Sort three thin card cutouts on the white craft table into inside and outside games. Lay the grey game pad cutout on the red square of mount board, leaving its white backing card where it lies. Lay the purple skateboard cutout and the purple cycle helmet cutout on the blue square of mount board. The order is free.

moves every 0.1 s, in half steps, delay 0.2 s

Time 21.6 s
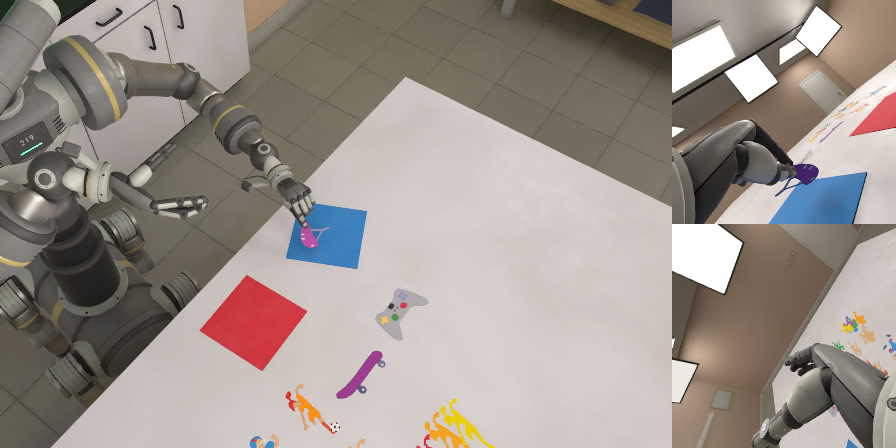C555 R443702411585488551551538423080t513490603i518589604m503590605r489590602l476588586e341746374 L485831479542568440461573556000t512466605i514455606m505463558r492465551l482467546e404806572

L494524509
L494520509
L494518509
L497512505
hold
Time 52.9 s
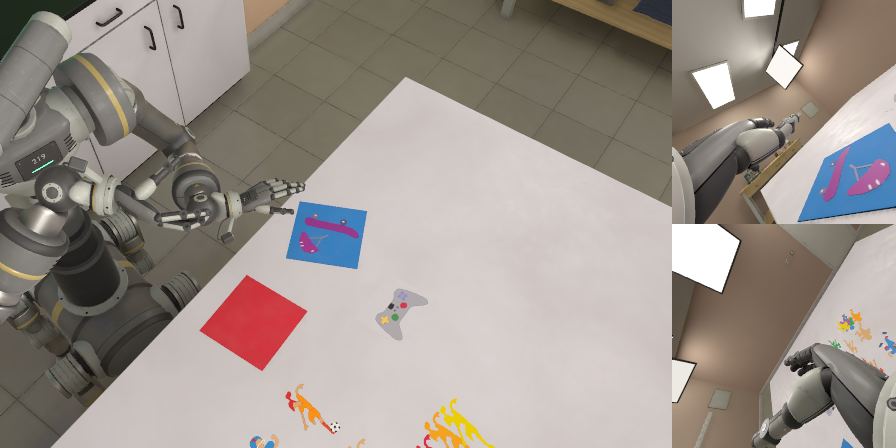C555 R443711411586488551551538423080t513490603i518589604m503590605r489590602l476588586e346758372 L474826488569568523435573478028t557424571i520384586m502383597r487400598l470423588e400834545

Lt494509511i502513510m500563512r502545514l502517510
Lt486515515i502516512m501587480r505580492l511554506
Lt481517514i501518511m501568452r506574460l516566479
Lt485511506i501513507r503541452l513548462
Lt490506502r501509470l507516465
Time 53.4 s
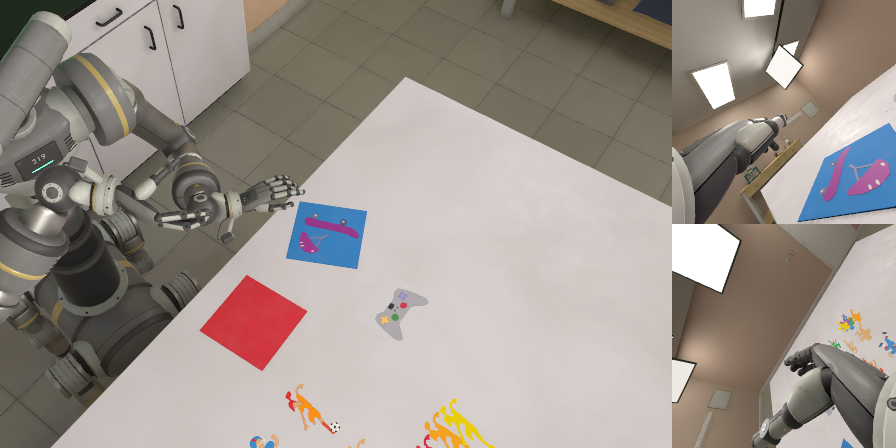C555 R443711411586488551551538423080t513490603i518589604m503590605r489590602l476588586e346758372 L474826488569568523435573478000t544422573i523395595m504437602r488429601l469422587e400834545

Lt497502499m500500493l503500484
Lt499502500r500500495l501499494
Rt504502501i500502499 Lr500499496
Rt528520501i501511495m500507499r500503499
Rt548546491i503519490m500517496r499510496l498503498
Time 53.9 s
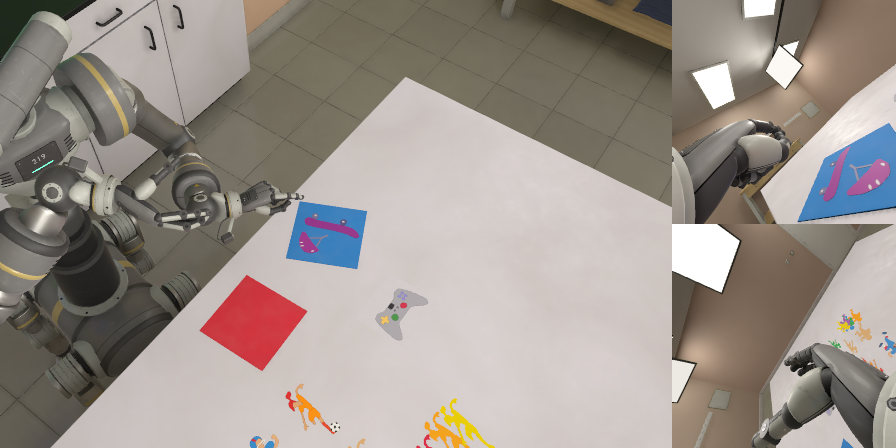C555 R443711411586488551551538423080t513490603i518589604m503590605r489590602l476588586e346758372 L474826488569568523435573478000t528433579i524408602m504466554r492470553l482469547e400834545

Rt545568474i504528480m500532486r497520490l495506496
Rt515575461m500530483r497523486l492511491 Lr500500499
Rt489558466m500516490r497518488l492513488
Ri501506494m500507493r498512489l495508492
Rt487512494i501501499m500501498
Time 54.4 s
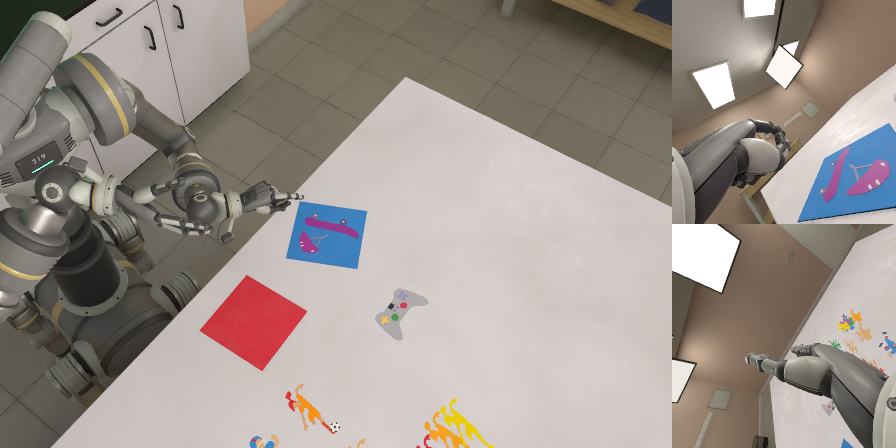C555 R443711411586488551551538423050t567554583i521613590m503619594r487609593l472593582e346758372 L474826488569568523435573478000t528435579i524408602m504466554r492469550l482469546e400834545

Rt496498505i502498502m500484510r500495504l499500500
Rt493491511i502488510m501437514r502455518l502482511
Rt487486514i502483512m501412483r505419499l509445509
Rt480484511i501479513m501429454r506423464l514432481
Rt485489505m501469453r508456451l511452462
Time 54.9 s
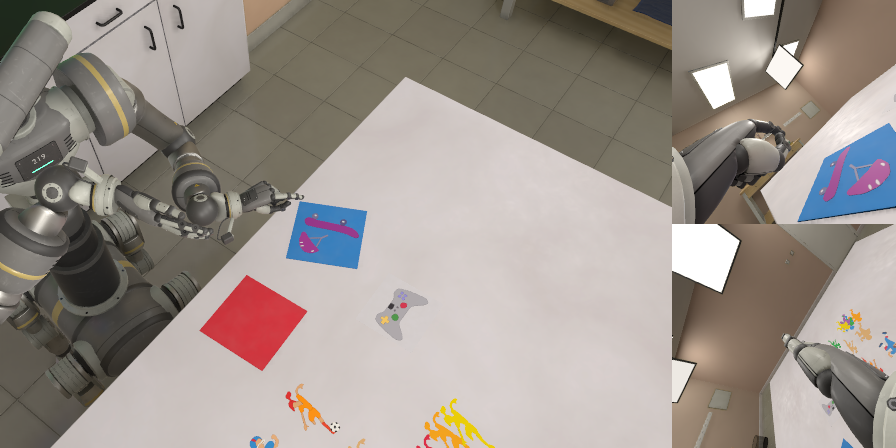C555 R443711411586488551551538423014t548582569i523614589m503604601r486608593l467598578e346758372 L474826488569568523435573478000t528435579i524408602m504466554r492469549l482469546e400834545

Ri500492504l507483463
Rt496498501m500500493r499500486
Rt499498501m500500497
R506508501492498501500l501500498 L509494494503504504500
R515520503480494503500r500500499 L530488485507512507500
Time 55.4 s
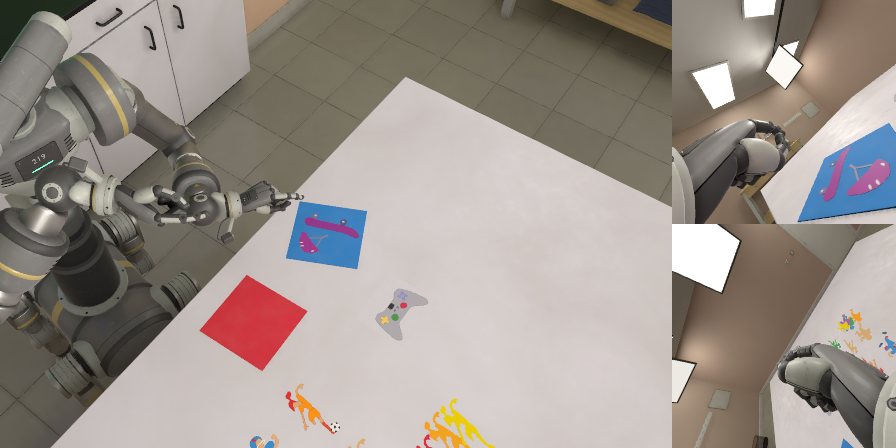C555 R443711411586488551551538423000t528567579i524593602m505534555r492531552l481531548e346758372 L474826488569568523435573478000t528435579i524408602m504466554r492469549l482469546e400834545

R530542507465488506500t500499500 L554476472512520512500e556480496
R545566512451482509500 L572466461517528515500e578470492
R553586515443480510500 L585456452519532517500e589462486
R553598515441480510500 L591450449520534519500
R551604515443480510500 L592444447520536519500
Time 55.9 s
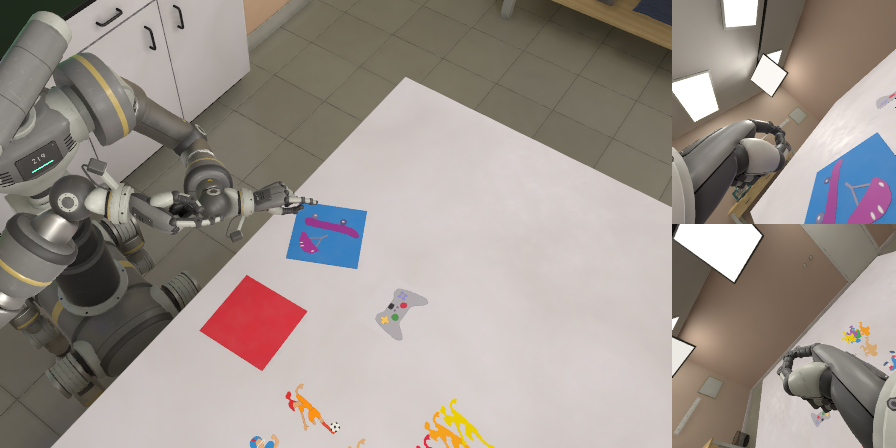C555 R449720413581505558556521420000t528566580i524593602m505534553r492532550l482531546e346758372 L484822483567572520428569494000t528435579i524408602m504466554r492469549l482469546e410830544

R549608516445480510500 L592444447520536521500
R548610516447482509500 L596448446520536521500
R546612516449484509500 L598454446522538520500e581430463
R546612516451484511500 L598462444522540520500e576426458
R544610517451482511500 L600470444524542522500e568426445
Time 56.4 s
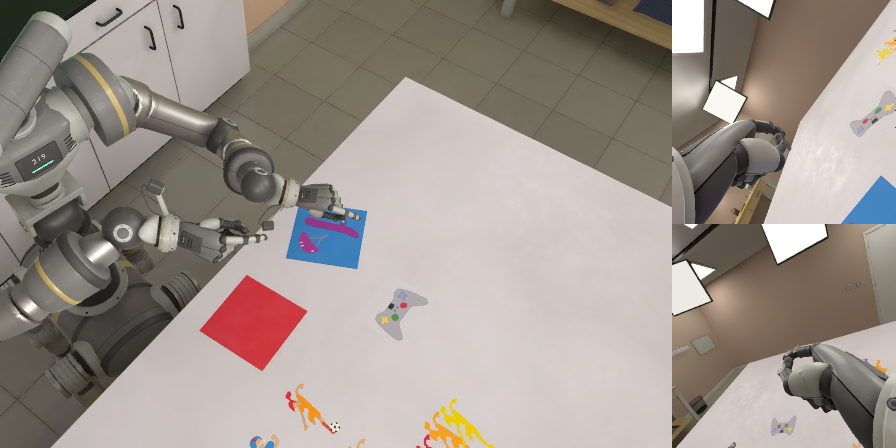C555 R462748417568543559570487429000t528565580i524593602m505534553r492532550l482531546e350761374 L508808469558580514420553530000t528435579i524408602m504466554r492469549l482469546e434817536

R544610517449482509500 L598490444525544524500e557434433
R544612517449482509500 L590514447525542524500
R544614517447482509500 L572530457518534519500
R544612517445482510500 L548532471508518509500
R540608519445482510500 L524528484502506502500
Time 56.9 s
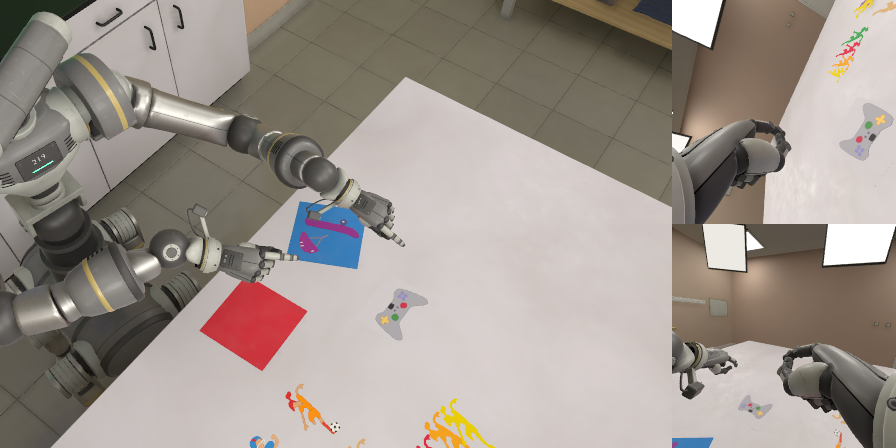C555 R473780421555573542581466453000t528565580i524593602m505534553r492532550l482531546e359764380 L533804455546588514430526567000t528435579i524408602m504466554r492469549l482469546e450799521

R538600518445482510500
R531584515457486508500e539522548 L502504498
R524562510478492504500e523540537
R513538506494498501500e510540521
R506516501
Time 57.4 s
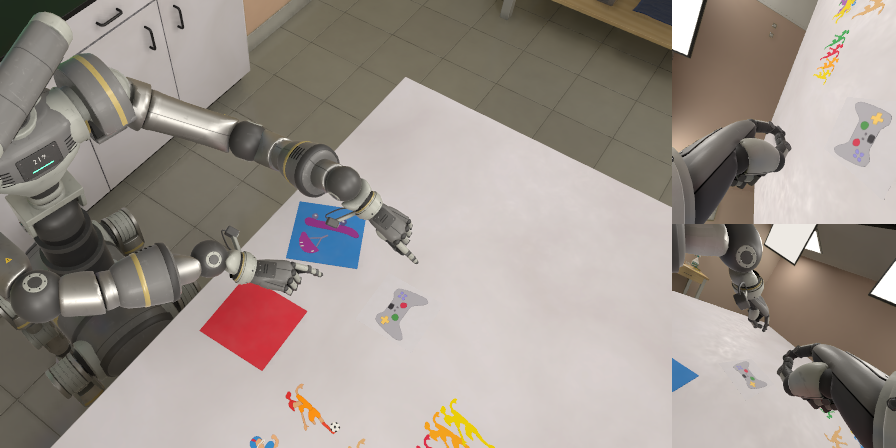C555 R484807425543590510590458486000t528565580i524593602m505534553r492532550l482531546e371767393 L540809450543589513435521573000t528435579i524408602m504466554r492469549l482469546e452796514

hold
hold
hold
R500506500 L502506500
R500522498502500502500e505522491 L502524498502500502500e503524495
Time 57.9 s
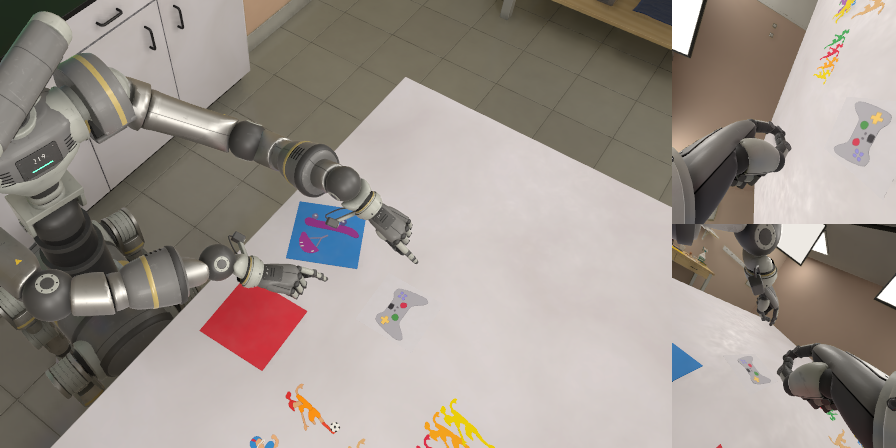C555 R486812425543590508590458488000t528565580i524593602m505534553r492532550l482531546e373772396 L540809451543589513435521573000t528435579i524408602m504466554r492469549l482469546e452796514

R502542498e508542478 L502544498e508550497
R503558495502500502500e513558469 L503562495502500502500e510566500
R504562497e513564469 L504564497e511568504
R500554500500500500500e513562469 L500556500500500500500e511564504
R498544500e515556469 L498544502e513558506
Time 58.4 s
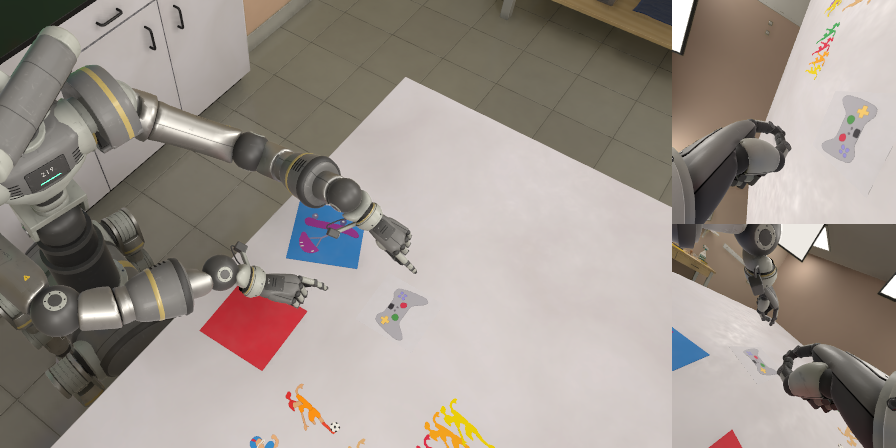C555 R486823425542590510591459488000t528565580i524593602m505534553r492532550l482531546e374780392 L541820450542589515435519574000t528435579i524408602m504466554r492469549l482469546e453805513

R500538500e514552467 L500538500500500502500e515552505
R500538500e516554467 L500538500e516552507
R500538500e516556467 L500536500e516554507
R500534500e518554466 L500534500500500498500e514554510
R500526502e518550466 L500524502498500498500e516550509
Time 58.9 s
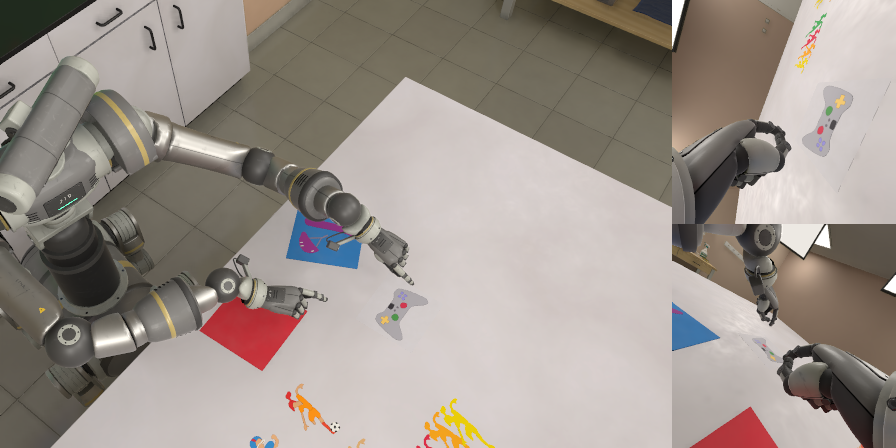C555 R486835425542590509591460487000t528565580i524593602m505534553r492532550l482531546e378796384 L540832450542590515435518574000t528435579i524408602m504466554r492469549l482469546e457820515

R498512502498500498500e519538468 L498510502498500498500e516540509
R498496502 L498492502497500496500
R498490500498500498500
hold
hold
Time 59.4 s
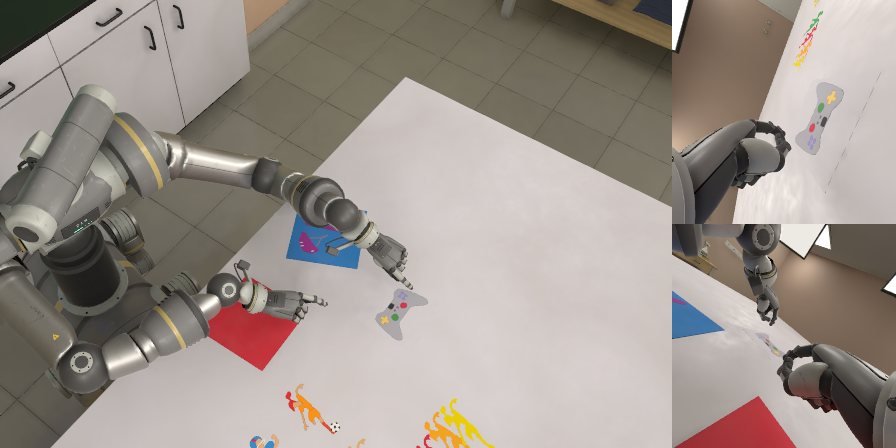C555 R486838425543590508590458488000t528565580i524593602m505534553r492532550l482531546e382807376 L540835450544589513435521573000t528435579i524408602m504466554r492469549l482469546e460831517

L502510498
R506506499
R524504498
R546512496500498500500
R564522493500496500500
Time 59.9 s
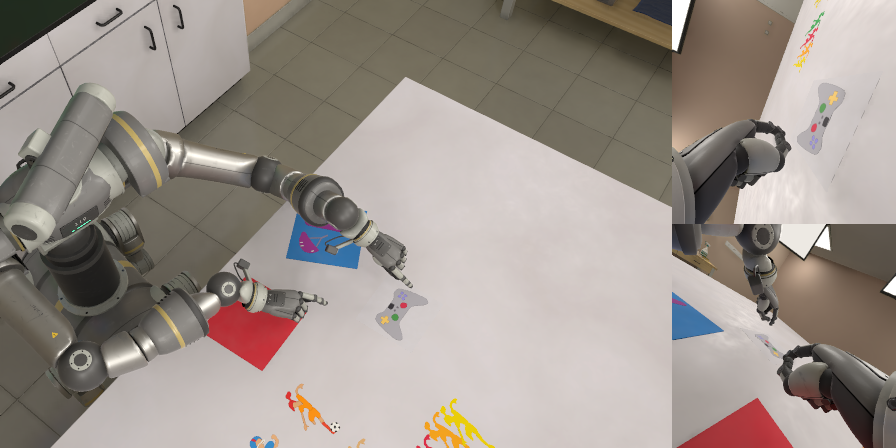C555 R486838425543590508590458488000t528565580i524593602m505534553r492532550l482531546e382806376 L540835451544589513435521573000t528435579i524408602m504466554r492469549l482469546e460831517

R570528492500496500500 L502508500500502500500
R568536492498496500500 L509526505502516500500
R560544495498494500500 L514546510506528497500
R540544497 L514554510505530495500
R522536496500498498500 L507550503503524495500
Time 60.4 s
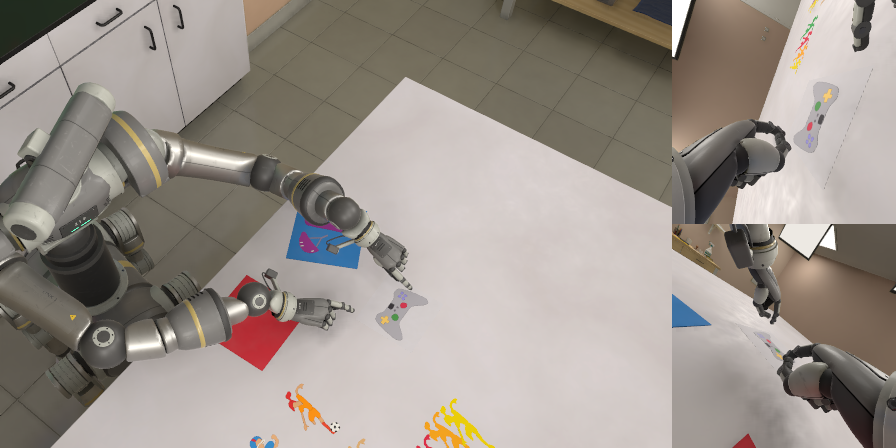C555 R503846423542590509591459492000t528565580i524593602m505534553r492532550l482531546e391805388 L541838451545589511441520578000t528435579i524408602m504466554r492469549l482469546e460831518

R508526497 L500536500502514498500
R502520500e500516510 L500524500
R500514500e499514506 L500514500
Ri500498501e501508504 L504512501500500502500
Ri500496501 L517510507
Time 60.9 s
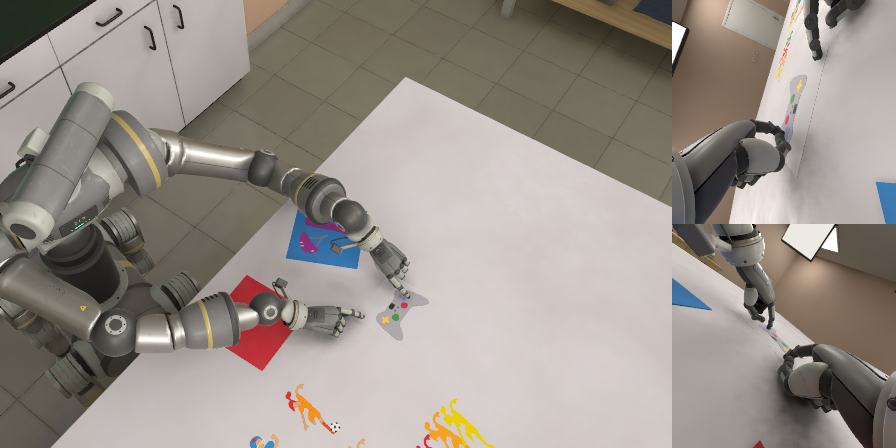C555 R507852423543590510590457493000t527567578i524595601m505534553r492532550l482531546e394809395 L542847452549587506454520586000t528435579i524406601m504466554r492469549l482469546e458832523

L529508513i501504501
Rt500497504i499495502 L536508518i501505502
Rt500496504i499495502 L538508520i500507502
Rt500496505i498494502 L540508519i499508503
Rt500495505 L540508519
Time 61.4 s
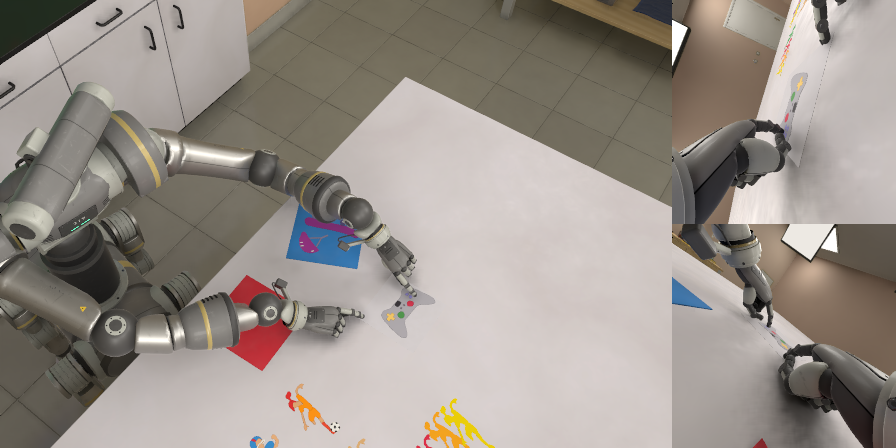C555 R507852423543590510590457493000t527568577i525595601m505534553r492532550l482531546e394809396 L548848454549587505454521586000t528435579i525403600m504466554r492469549l482469546e459831522

Ri498493502 L538508520i499509504
Rt500495506 L536508520i499509504
Rt500494506 L533508516i499509503
Ri499494502 L526508512
Rt500494506i499493503 L516510507
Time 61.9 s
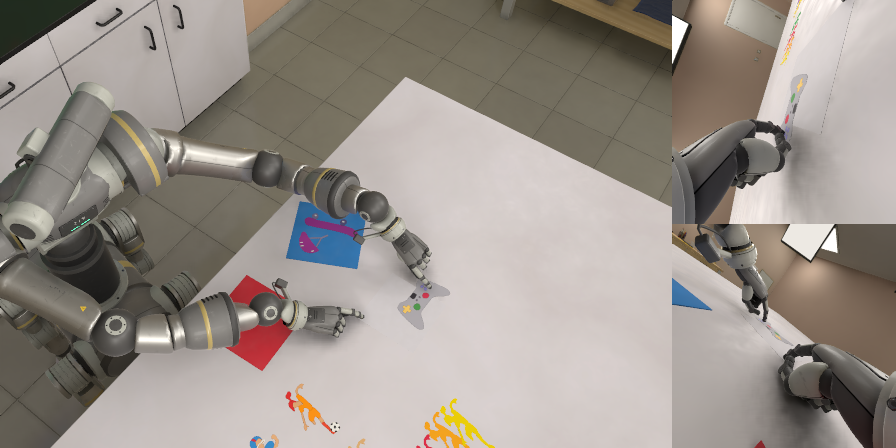C555 R507852423543590510590457493000t527567578i524593601m505534553r492532550l482531546e394809396 L557847459549587505454521586000t528435579i524406601m504466554r492469549l482469546e462828519

hold
Rt500494506
Rt500494506 Li501507502
L505508503
R500510500499500504500t500494506 L515506518i502506502
R500508500 L528502534
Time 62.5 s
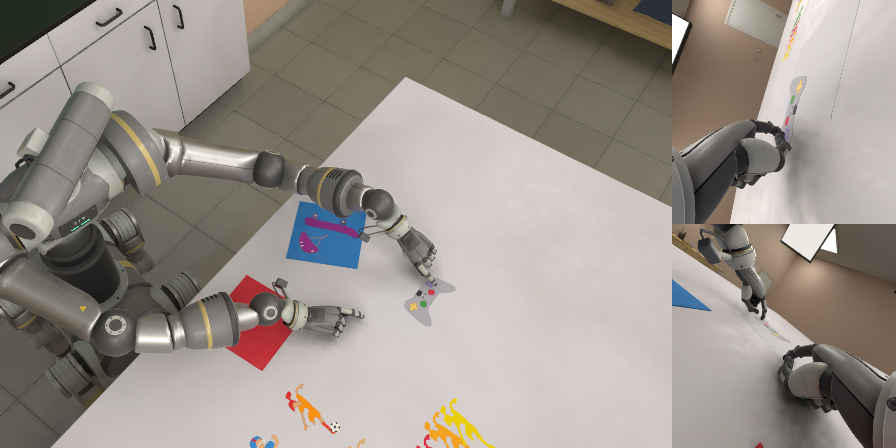C555 R507852423544589510590457493000t527566579i524592602m505534553r492532550l482531546e394809396 L559847460549587505454521586000t528435579i523408602m504466554r492469549l482469546e463826517

R500508500 L537502548
R500508498 L541504558
R500502498 L539506568504500499500i500504502
R500494498 L534506575i500503502
R498486500i499496501 L526506579504498499500
